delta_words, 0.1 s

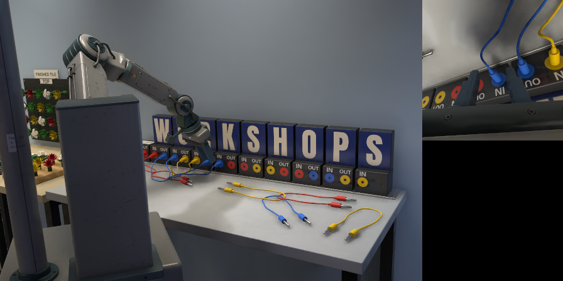R -32 417 1503, 36 89 27, -58 -1 82, 38. Base. Camera 1371, -1 23 97, 100 5 0

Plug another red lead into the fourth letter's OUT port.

R left 22 up 5 near 8 tipnear 1 cw 23 B500500500
